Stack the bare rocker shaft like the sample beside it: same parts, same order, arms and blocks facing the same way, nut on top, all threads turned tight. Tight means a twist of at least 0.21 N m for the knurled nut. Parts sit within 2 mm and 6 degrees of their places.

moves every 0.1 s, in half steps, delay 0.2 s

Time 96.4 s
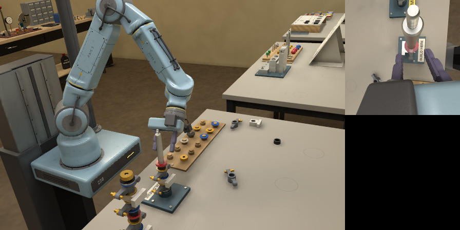C525 R488628455482574436404501528041e450530515

R579516567502468500500
R582526562502466500500
R584530561502464500500
R583530559500464500500
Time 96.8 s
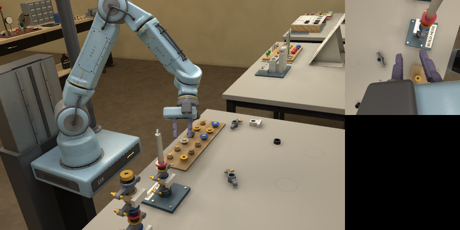C525 R504627470496575434400501507033e451532521

R583530557500464500500
R583532557502462500500
R582532554502462500500
R581530552502464500500
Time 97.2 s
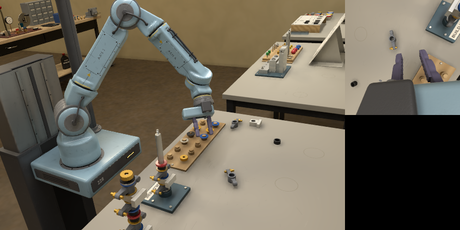C525 R522633484513575435402501480033e459538527

R584530555502464500500
R585528557500462500500
R585528559500462500500
R583526559502464500500
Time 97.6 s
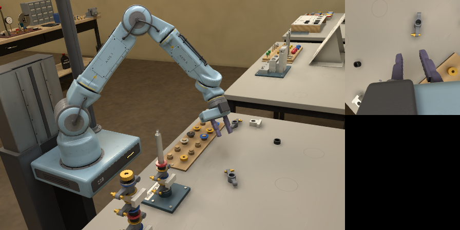C525 R540640496530576442411501455033e466545531

R585526559502464500500e538540495
R586528561500464500500e539544492
R586530561500466500500
R585532559502468500500
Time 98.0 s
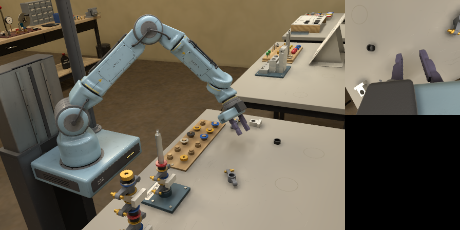C525 R558646509545576452427500432033e474554532

R579532552502470500500
R567530537500476500500
R549526523500484498500
R525514510501492498500
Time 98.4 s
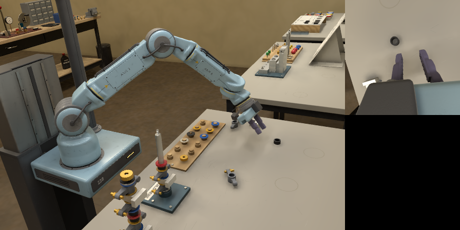C525 R577653522554576465445500416033e484567530

hold
R501498498
hold
R503504497
